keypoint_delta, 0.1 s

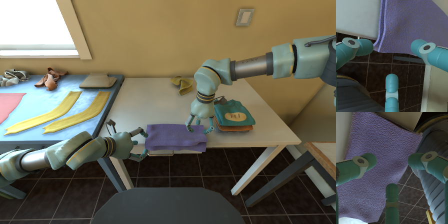R 129 426 384, 0 100 0, -14 0 -99, 44, tips 0 -30 147, 26 15 146, -26 15 147. L -107 456 325, 49 67 56, 43 -74 51, 52, tips 0 34 147, 30 -17 146, -30 -17 146. Base. Head 0 41. Camera 1304, 0 66 75, 100 0 0

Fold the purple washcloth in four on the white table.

R499500501499500504498500495t500500500i500500500m500500500 L500500500498502499502496503t500500500i500500500m500500500 B500500500 E500500
